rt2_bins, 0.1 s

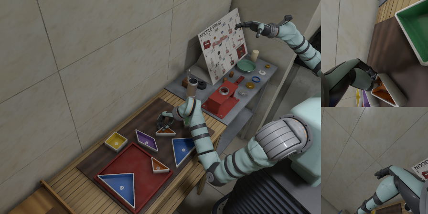R 492 -52 432, -20 98 7, 98 20 1, 81, tips 13 -10 103, 18 89 104, 3 90 105. L 503 345 36, -11 47 -88, -98 -18 3, 0, tips 13 -33 104, 18 -45 106, 3 -45 105. Base. Camera -125 819 1015, 55 -40 -73, -55 -83 4

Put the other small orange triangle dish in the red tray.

0 128 128 128 128 128 128 0 128 128 128 128 128 128 128 128 128 128 128 128 128 128 128 255 128 128 128 128 128 128 128 129 128 128 128 128
